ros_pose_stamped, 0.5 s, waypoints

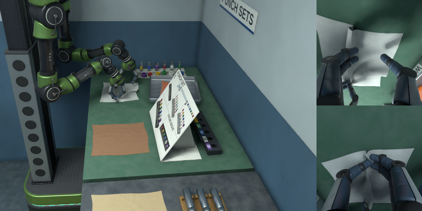R 376 -36 841, 0 0 -100, -100 -3 0, 0, tips 0 -2 141, 12 9 144, -12 9 145. L 436 123 861, -8 0 -100, 99 6 -8, 50, tips 0 35 145, 12 -32 146, -12 -32 146. Base. Camera 410 -1687 1798, 11 85 -52, 99 -10 4
right_pose: {position: {x: 0.3756, y: -0.0359, z: 0.8405}, orientation: {x: 0.717, y: -0.697, z: 0.000, w: 0.000}}
right_gripper: {position: 0.0000}
right_thumb: {thumb_x: 0.0000, thumb_y: -0.0024, thumb_z: 0.1415}
right_index: {index_x: 0.0115, index_y: 0.0092, index_z: 0.1441}
right_middle: {middle_x: -0.0115, middle_y: 0.0090, middle_z: 0.1454}
left_pose: {position: {x: 0.4358, y: 0.1229, z: 0.8614}, orientation: {x: -0.685, y: -0.727, z: 0.030, w: 0.030}}
left_gripper: {position: 0.0503}
left_thumb: {thumb_x: 0.0000, thumb_y: 0.0353, thumb_z: 0.1454}
left_index: {index_x: 0.0115, index_y: -0.0321, index_z: 0.1462}
left_middle: {middle_x: -0.0115, middle_y: -0.0321, middle_z: 0.1463}
base: {forward: 0.0000, left: 0.0000, turn_left: 0.000}

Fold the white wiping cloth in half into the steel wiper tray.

right_pose: {position: {x: 0.3757, y: -0.0358, z: 0.8404}, orientation: {x: 0.717, y: -0.697, z: 0.000, w: 0.000}}
right_thumb: {thumb_x: 0.0000, thumb_y: 0.0116, thumb_z: 0.1333}
right_index: {index_x: 0.0115, index_y: -0.0004, index_z: 0.1400}
right_middle: {middle_x: -0.0115, middle_y: -0.0060, middle_z: 0.1388}
left_pose: {position: {x: 0.4074, y: 0.1350, z: 0.8701}, orientation: {x: -0.708, y: -0.707, z: 0.009, w: 0.009}}
left_gripper: {position: 0.0328}
left_thumb: {thumb_x: 0.0000, thumb_y: 0.0252, thumb_z: 0.1445}
left_index: {index_x: 0.0115, index_y: -0.0241, index_z: 0.1464}
left_middle: {middle_x: -0.0115, middle_y: -0.0248, middle_z: 0.1455}
base: {forward: -0.0001, left: 0.0000, turn_left: 0.000}
